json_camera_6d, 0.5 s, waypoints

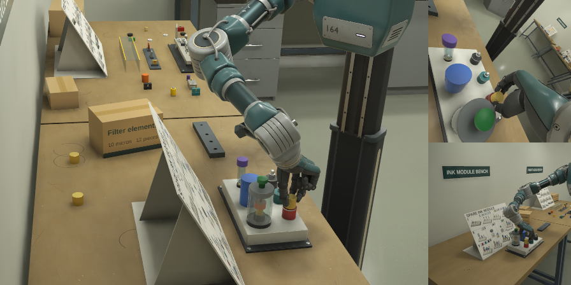R 171 125 1425, -4 90 43, 63 -31 71, 21, tips 14 30 124, 23 66 125, 6 65 125, -10 40 60, -21 40 54. Base. Camera 803, 5 -90 -43
{"arm": {"position": [0.171, 0.125, 1.425], "rotation": [-0.776, -0.300, 0.555, 0.629, -0.306, 0.715], "gripper": 0.021, "thumb": [0.014, 0.030, 0.124], "index": [0.023, 0.066, 0.125], "middle": [0.006, 0.065, 0.125], "ring": [-0.010, 0.040, 0.060], "little": [-0.021, 0.040, 0.054]}, "base": [0.000, 0.000, 0.000]}

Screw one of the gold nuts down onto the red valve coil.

{"arm": {"position": [0.174, 0.126, 1.424], "rotation": [-0.922, 0.124, -0.366, -0.383, -0.407, 0.829], "gripper": 0.022, "thumb": [0.015, 0.030, 0.124], "index": [0.024, 0.066, 0.125], "middle": [0.006, 0.067, 0.125], "ring": [-0.010, 0.040, 0.060], "little": [-0.021, 0.040, 0.054]}, "base": [0.000, 0.000, 0.001]}
